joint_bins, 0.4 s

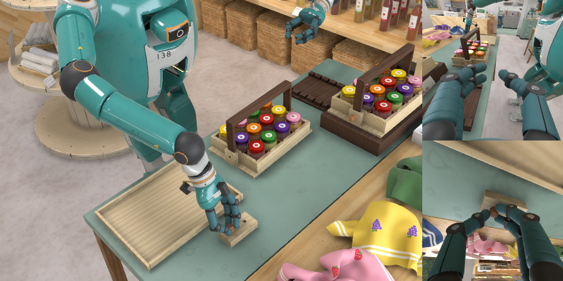R joints 86 54 -87 57 100 -51 -91, 673 -311 844, 33 11 -94, -35 94 -1, 7, tips 0 -12 146, 12 13 147, -12 10 147. L joints 27 96 -48 93 -1 74 148, 356 336 959, 8 -97 -24, -100 -8 0, 20, tips 0 19 145, 12 -18 147, -12 -18 147. Torso joints 467. Base. Camera 1194 -779 1711, -58 49 -65, 70 71 -8

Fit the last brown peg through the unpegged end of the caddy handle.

131 131 129 132 127 124 130 0 128 130 127 128 127 128 128 127 127 128 128 128 128 128 128 128 41 128 128 128 128 128 128 128 128 128 128 128 128 128
